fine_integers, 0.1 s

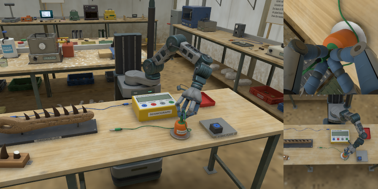R 666 129 107, 31 -49 -81, 31 86 -41, 6, tips 0 -20 155, 12 0 153, 0 5 152, -19 0 155. Base. Camera 1512 -336 695, -86 24 -44, 26 97 1
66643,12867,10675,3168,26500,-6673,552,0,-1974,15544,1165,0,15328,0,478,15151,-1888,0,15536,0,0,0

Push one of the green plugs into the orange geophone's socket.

66583,12936,8964,3130,26597,-6658,0,0,577,13991,-2024,0,12784,0,-2207,12798,1913,-100,12734,-2,0,0
